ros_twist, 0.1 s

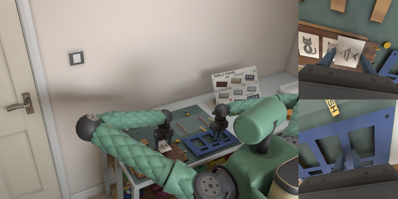R 566 -272 38, 0 0 -100, -2 -100 0, 23. L 624 100 73, 0 0 -100, -1 -100 0, 74. Base. Camera -443 774 1188, 74 -40 -53, -47 -88 1

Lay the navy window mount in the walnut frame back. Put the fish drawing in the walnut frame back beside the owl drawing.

right_twist: {linear: {x: 0.000, y: 0.000, z: 0.000}, angular: {x: 0.00, y: 0.00, z: 0.00}}
right_gripper: {position: 0.014}
left_twist: {linear: {x: -0.053, y: -0.075, z: -0.003}, angular: {x: 0.00, y: 0.00, z: 0.00}}
left_gripper: {position: 0.072}
cmd_vel: {linear: {x: 0.000, y: 0.000}, angular: {z: 0.00}}
